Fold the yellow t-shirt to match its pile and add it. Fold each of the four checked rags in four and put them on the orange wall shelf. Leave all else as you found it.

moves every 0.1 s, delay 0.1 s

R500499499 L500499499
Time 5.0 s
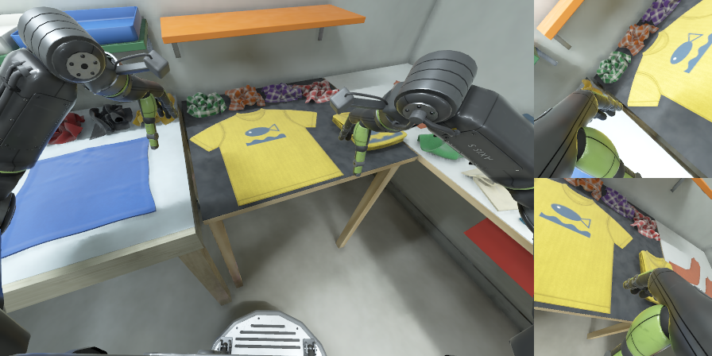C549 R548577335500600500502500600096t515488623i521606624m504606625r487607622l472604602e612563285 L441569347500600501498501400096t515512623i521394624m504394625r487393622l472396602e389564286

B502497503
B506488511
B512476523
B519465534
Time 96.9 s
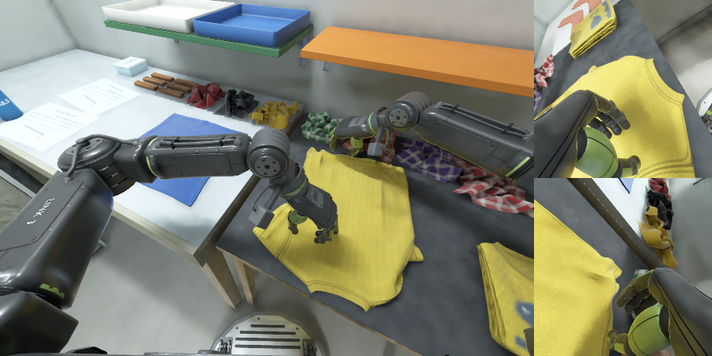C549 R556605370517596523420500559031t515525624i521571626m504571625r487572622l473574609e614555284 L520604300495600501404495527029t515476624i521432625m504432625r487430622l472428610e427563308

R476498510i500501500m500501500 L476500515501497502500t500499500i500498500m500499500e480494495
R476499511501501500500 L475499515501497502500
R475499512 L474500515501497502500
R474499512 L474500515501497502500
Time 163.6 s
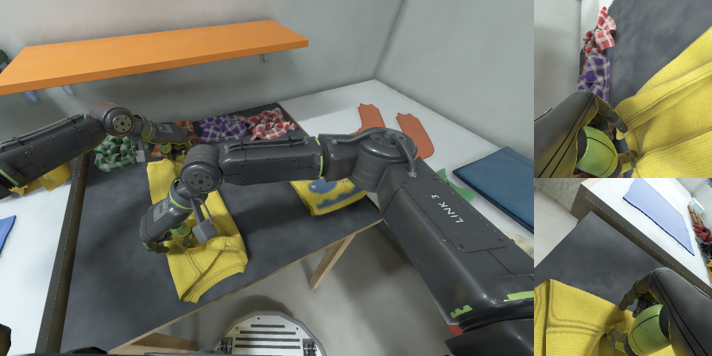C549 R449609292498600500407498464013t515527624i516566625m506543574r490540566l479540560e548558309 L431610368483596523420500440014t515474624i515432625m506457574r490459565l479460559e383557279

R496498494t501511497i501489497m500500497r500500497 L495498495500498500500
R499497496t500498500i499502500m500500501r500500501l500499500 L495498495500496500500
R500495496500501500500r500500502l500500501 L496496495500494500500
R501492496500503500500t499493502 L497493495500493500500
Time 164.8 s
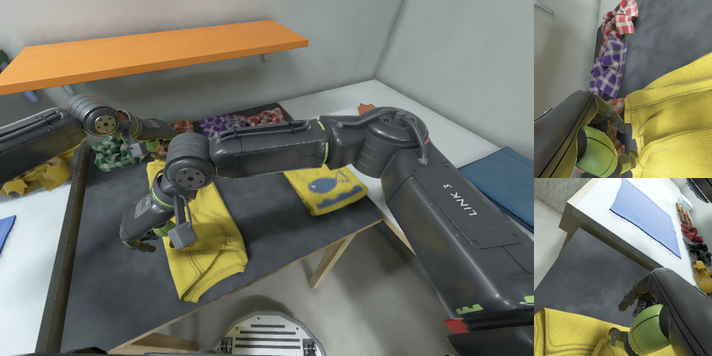C549 R449598288498600500403498474014t515526624i515566625m507544574r490540566l478539560e547549309 L427602362480596517435500424014t515474624i515432625m506457574r490459565l479460559e379553273

L501498499
hold
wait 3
R506498500500502500500 L499497493499498499500
R512497502500504500500 L497495486498497498500
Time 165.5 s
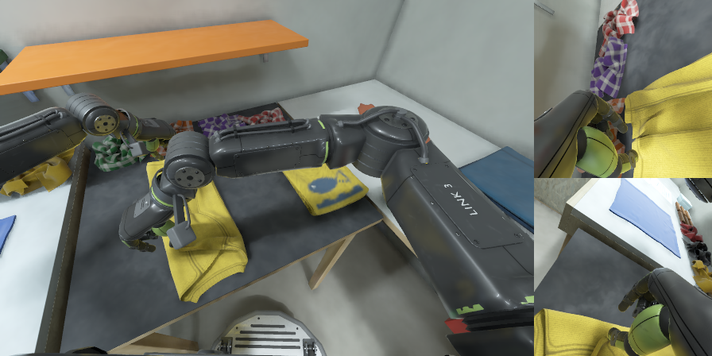C549 R449598288499600499403498476014t515526624i515566625m507544574r490540566l478539560e548549309 L427602361481597516436500423014t515474624i515432625m506457574r490459565l479460559e379553272

R519495503500507500500 L495492477498496497500
R524494504500509500500 L495490471497495496500
R525495505501510499500 L495490469497494496500
R525497505500510499500 L496491469497494495500
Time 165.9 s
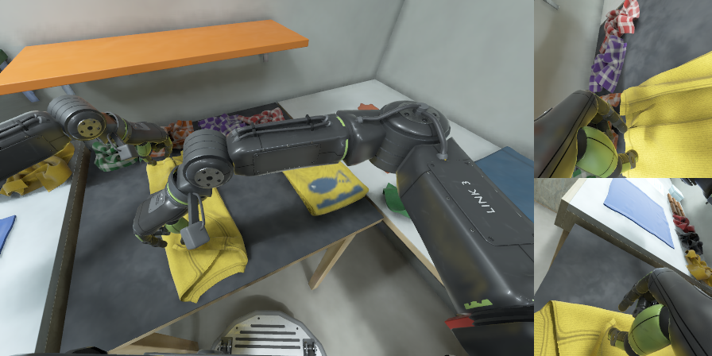C549 R457597290498600500401498486014t515526624i515566625m507544574r490540566l478539560e558546310 L424599351484598512441501419014t515474624i515432625m506457574r490459565l479460559e374552263

R525497505500510499500e522490498 L497494469496493495500
R525498505500510499500 L498496469496493495500
R524499506500509499500 L500496469497494496500
R524500506500509500500 L501498469497495496500
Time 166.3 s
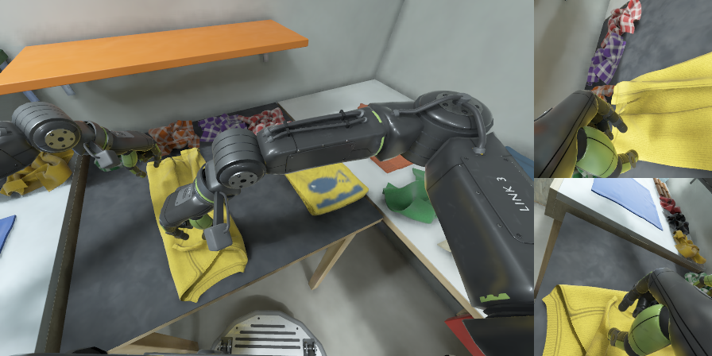C549 R467596293500600500400500501014t515526624i515566625m507544574r490540566l478539560e568543309 L423597338491599506449501414014t515474624i515432625m506457574r490459565l479460559e370551252

R524501505500509500500 L502499469498495496500
R523502505500508499500 L502499468498495496500
R523503506500508499500 L503499467498495497500
R522503506500508500500 L504499469498496497500
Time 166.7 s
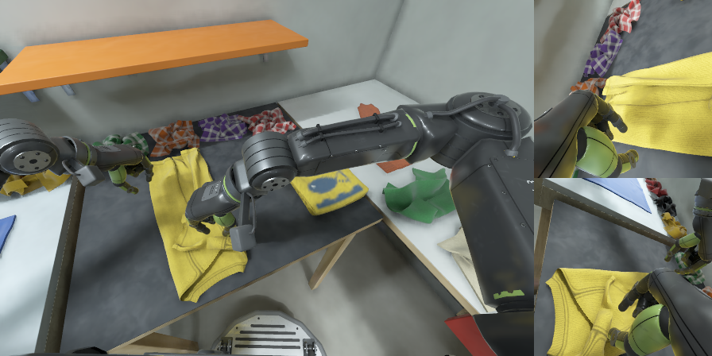C549 R477597296500600500401500513014t515526624i515566625m507544574r490540566l478539560e578543307 L424597325496600503456501410014t515474624i515432625m506457574r490459565l479460559e368550240

R518503504500507500500 L504499475498497497500
R513503502500505500500 L504499481498497497500
R507501501 L502499490
R503500500 L501499497
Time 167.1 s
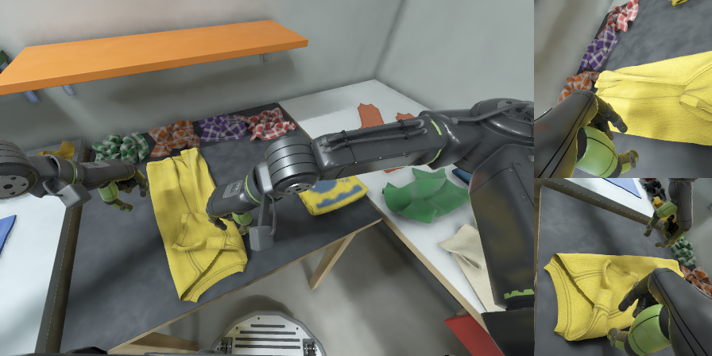C549 R484598298499600500403500523014t515526624i515566625m507544574r490540566l478539560e584545305 L425597315500600500461500408014t515474624i515432625m506457574r490459565l479460559e367550234

R501499500
hold
hold
hold
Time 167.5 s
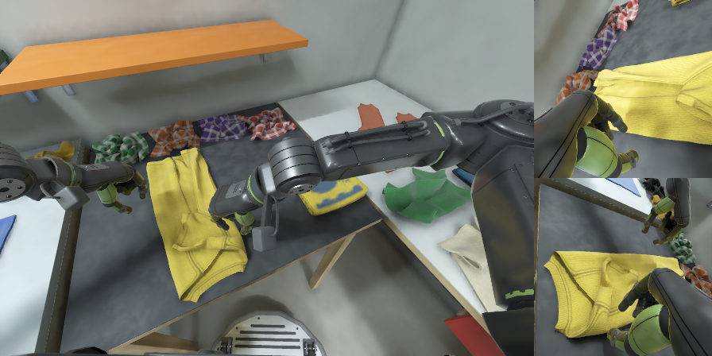C549 R484598298500600500403500522014t515526624i515566625m507544574r490540566l478539560e584544305 L425597315500600500461500408014t515474624i515432625m506457574r490459565l479460559e368550234

R501499500
R502499501500501500500 L502499501 B499500501
R503499501 L503499503500501500500 B499500503
R504499501500501500500e502497499 L505499504 B499500506
R504499502500501500500e503497499 L506499505500502500500 B498500508
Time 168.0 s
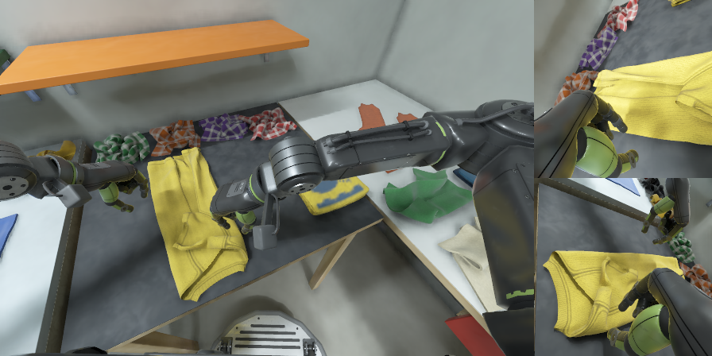C549 R485598299500600500403500524014t515526624i515566625m507544574r490540566l478539560e585544305 L426597316500600500460500408014t515474624i515432625m506457574r490459565l479460559e368550236

R505500503500502500500e503497498 L506499506 B497500509
R507500503500502500500e505499498 L507499507500502500500e501502513 B497500510
R508499503501503500500 L509498509500502500500 B496499512
R508498505501503500500 L511498511501503500500 B496499514
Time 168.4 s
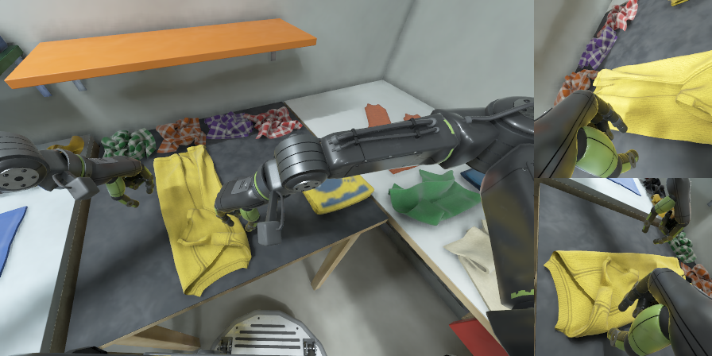C549 R487598300500600500404500527014t515526624i515566625m507544574r490540566l478539560e587543303 L429597320500600500457500410014t515474624i515432625m506457574r490459565l479460559e368550241

R510500505500503500500 L512500511500503501500 B495500515
R510499506500503500500 L512499512500503501500 B495500516
R510499506500504500500 L512498513500504500500 B494499517
R511499506500504500500 L514498514501504500500 B494499519
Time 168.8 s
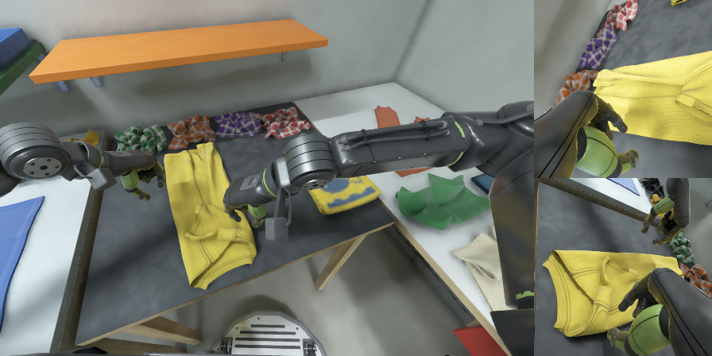C549 R491598303500600500405500532014t515526624i515566625m507544574r490540566l478539560e591544302 L434597325500600500452499412014t515474624i515432625m506457574r490459565l479460559e370551250

R513499506500504500500 L516498515501504500500e505500523 B494500520
R513499506500504500500 L517499515500504500500e506499523 B494500521
R513499507500504500500 L517499516500504500500e507500523 B493499522
R514499507500504500500 L518499515501505500500e508500523 B493499523
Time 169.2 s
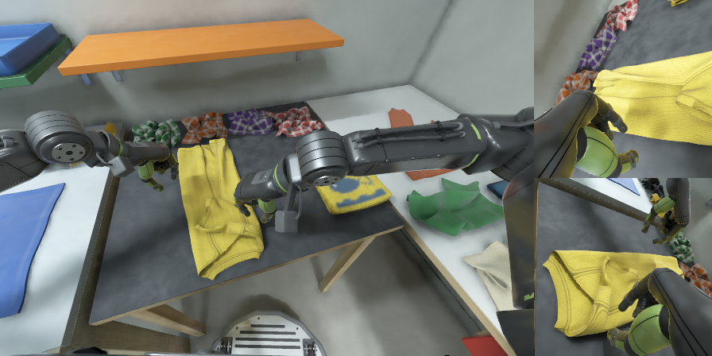C549 R496598306500600500407500537014t515526624i515566625m507544574r490540566l478539560e596544299 L440597332500600500447500415014t515474624i515432625m506457574r490459565l479460559e372551260

R515499506500505500500 L519498515501505500500 B493499524
R515499506500505500500 L519498515500505500500 B493500524
R515499507500505500500 L520499516500505500500 B493500524
R515499507500505500500 L520499516500504500500 B492499524
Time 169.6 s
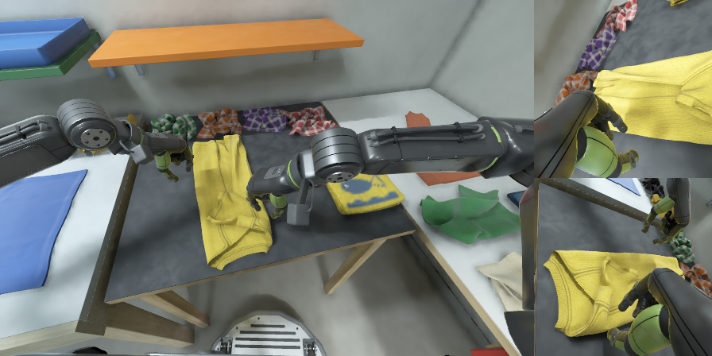C549 R503598310500600500411500545014t515526624i515566625m507544574r490540566l478539560e602544295 L449597340500600500440500420014t515474624i515432625m506457574r490459565l479460559e377551272

R515500506500505500500 L521499515501504500500 B492499525
R516499505500505500500 L522498514501505500500 B493499525
R516499505500505500500 L521499514500505500500 B493499524
R515499506500504500500 L521499514500505500500 B492499524
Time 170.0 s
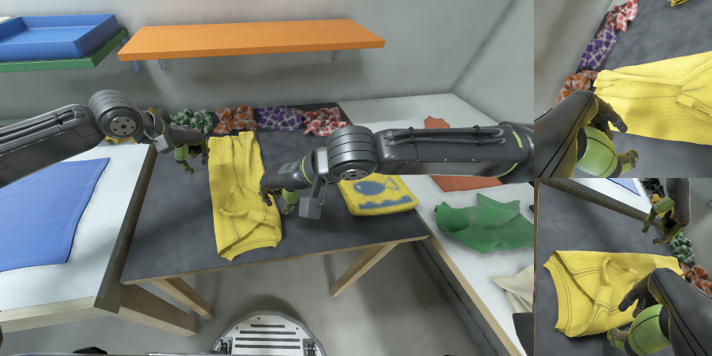C549 R509598313499600500414500551014t515526624i515566625m507544574r490540566l478539560e607545291 L458597347500600500435499424014t515474624i515432625m506457574r490459565l479460559e383552281

R515500505500504500500 L521499513500505500500 B493500524
R515499504501505499500 L520498512501504500500 B493500523
R515499504501505499500 L519499512501504500500 B493499522
R514499504500504500500e509497491 L519499511500504500500e516498516 B493499521
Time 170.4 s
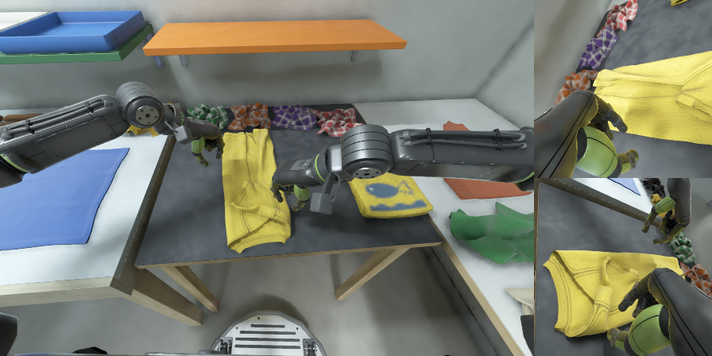C549 R515598315500600500417500556014t515526624i515566625m507544574r490540566l478539560e611545288 L465597352500600500430500428014t515474624i515432625m506457574r490459565l479460559e390553288

R514499503500504500500 L520499510500504500500e514497514 B494499520
R513499503500504500500 L518499509501504500500 B494500520
R512499502500504500500 L516499508501504500500 B495500519
R510498502500503500500 L515498507500503499500 B495500517
